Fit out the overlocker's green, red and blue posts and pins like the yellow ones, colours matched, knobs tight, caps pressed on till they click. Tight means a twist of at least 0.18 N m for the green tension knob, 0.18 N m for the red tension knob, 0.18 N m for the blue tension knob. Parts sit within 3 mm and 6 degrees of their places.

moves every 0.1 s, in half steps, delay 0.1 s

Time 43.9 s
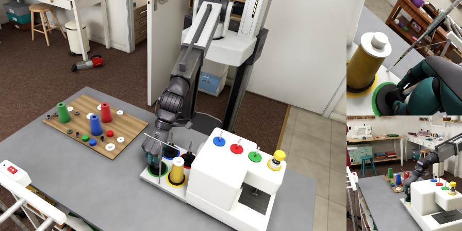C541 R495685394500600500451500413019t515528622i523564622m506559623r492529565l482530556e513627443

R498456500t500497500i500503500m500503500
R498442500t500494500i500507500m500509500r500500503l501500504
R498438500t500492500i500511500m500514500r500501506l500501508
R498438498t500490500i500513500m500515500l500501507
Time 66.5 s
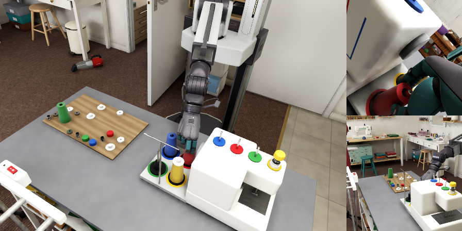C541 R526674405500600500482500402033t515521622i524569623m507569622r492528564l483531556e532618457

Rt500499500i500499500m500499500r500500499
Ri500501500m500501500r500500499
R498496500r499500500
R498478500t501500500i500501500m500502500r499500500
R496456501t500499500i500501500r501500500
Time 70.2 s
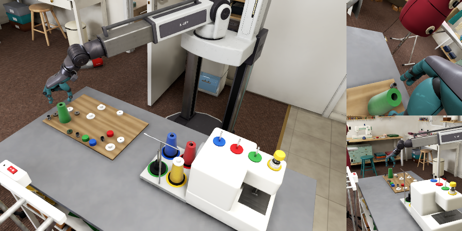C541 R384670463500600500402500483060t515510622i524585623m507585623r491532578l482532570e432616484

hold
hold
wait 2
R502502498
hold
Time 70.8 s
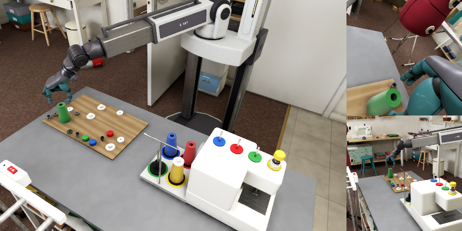C541 R384670463500600500402500483060t515510622i524585623m507585623r491532578l482532570e432616484

hold
hold
R500512498t500503500m500497500
R497526496i499499499
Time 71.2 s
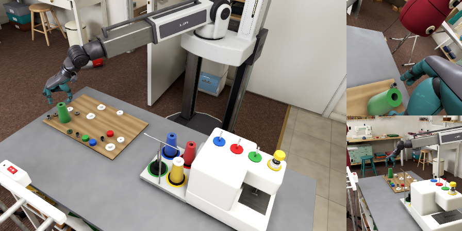C541 R384671463500600500402500483059t515511622i524585623m507584623r491532578l482532570e432617484

R497530496
R498528498i500499500
R500526498t500502500m500499500
R500524500t500507499i500497500m500496500r500499497l501500499
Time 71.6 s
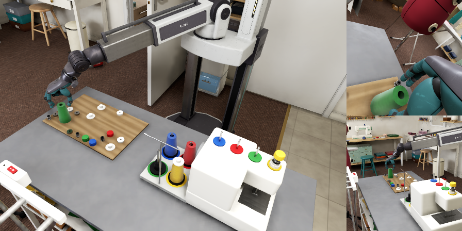C541 R384677463500600500402500483055t515513622i524584623m507582623r491532578l482532570e432621483

R500514500t500499500i500501500m499500500r500500499l500500501
Rt500503500i500499500m500498500l501500500
Rt500496500m500502500r500500501l500500502
Rm500502500
Rt500499500i500501500m500499500
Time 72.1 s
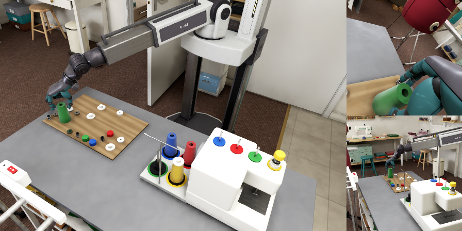C541 R384679463500600500402500483052t515515622i524583623m506581623r491531578l482532570e432624483

Rt500503500i500498500m500495500r500500499
hold
Rt500503500m500495500
Rt500502500i500498500m500496500
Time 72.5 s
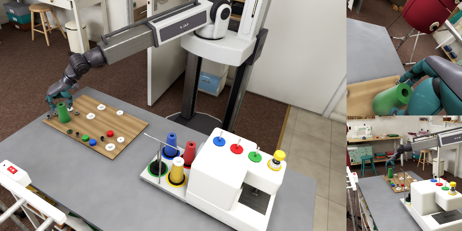C541 R384679463500600500402500483047t515516622i524581623m506577623r491532579l482532571e432624483

Rm500496500
Rt500502500i500498500m500496500
Rt499502500m500496500
Rt499503500i500498500m500496500
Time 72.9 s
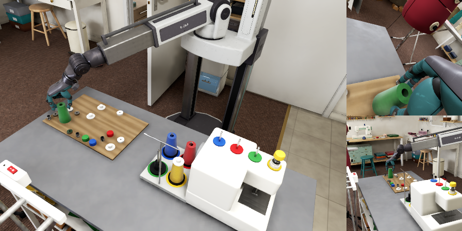C541 R384679463500600500402500483042t516518622i524579623m506572623r491532578l482532571e432624483

Rt500504500m500496500
Rt500504500m500496500
Rt500499500i500496500m500501500
Ri500493500
Ri500492500
Ri500492500
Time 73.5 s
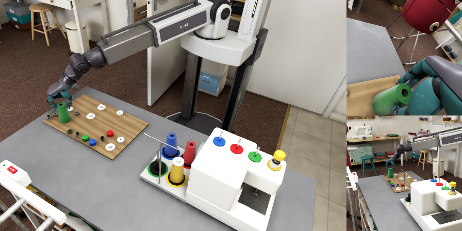C541 R384679463500600500402500483038t515519622i524573623m506570623r491532578l482532571e432624483

Ri500492500
Rt500503500i500497500m500499500
Rt501509499i499496499m500497499r500499498l501500499
Rt501514497i499495498m500494498r500499496l502499496
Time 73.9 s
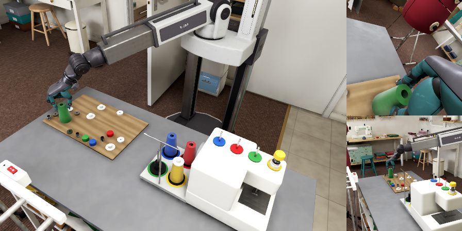C541 R384679463500600500402500483035t515518622i524568624m506570623r491532578l482532571e432624483

Ri499493498
Rt501510498i499492499m500495499r500499496l502499496
R500494498m500496499r500499496l502499496
R500488498r500499496l501499496
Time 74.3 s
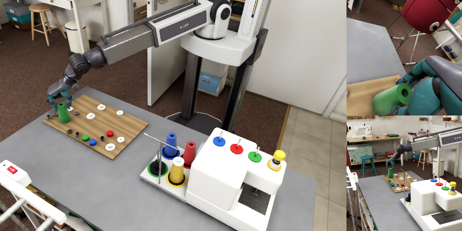C541 R384679463500600500402500483033t515521622i524569623m506568622r491530575l483530566e432623483

R500484500r500499496l501500496
R498480500r500499496
R498476500r500499496l501500498
R500476500t501511498i499492498m500496499r500499496l500500498
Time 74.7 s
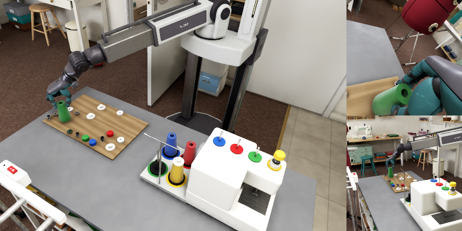C541 R384676463500600500402500483033t515521622i524568624m507568622r492529571l484530561e432621483

R500484500t501512497i499491498m500495499r500499496
Rt502514497r500500496l500501499
Rr500500496l500501499
R500500498l500501499
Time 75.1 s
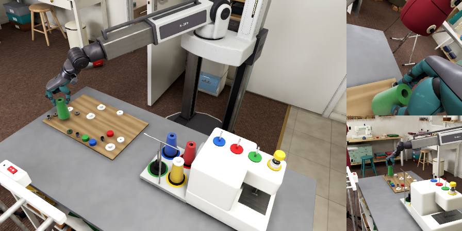C541 R384673463500600500402500483032t515520622i524568623m507568623r492528567l483530558e432618484

R502496498m499495498r500500497
R516480489500502500500
R535462478
R558454463500504500500
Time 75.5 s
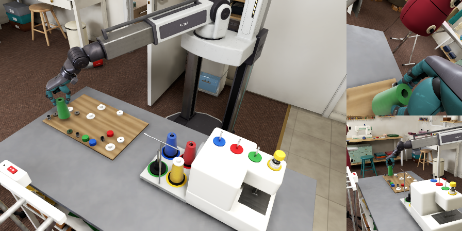C541 R385671462500600500401500483032t515520622i524568623m506567622r492528565l483531557e433617483

R577456454500504500500
R588460446500504500500
R591466443500504498500
R593470443502504498500
